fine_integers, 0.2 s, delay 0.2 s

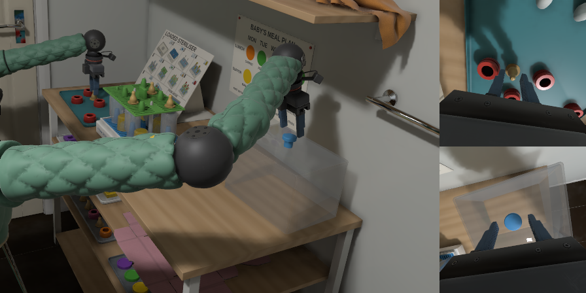R 930 -104 244, 25 6 -97, 24 -97 0, 64. L 476 775 43, 0 1 -100, 22 -98 -1, 33. Camera 257 -1306 798, 33 85 -42, 94 -31 10
92979,-10355,24363,-30648,-3729,-4054,6354,47593,77463,4297,-31165,-3459,15,3280

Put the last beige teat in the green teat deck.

92958,-10382,24379,-30647,-3730,-4052,6354,47646,77459,4209,-31171,-3460,33,780
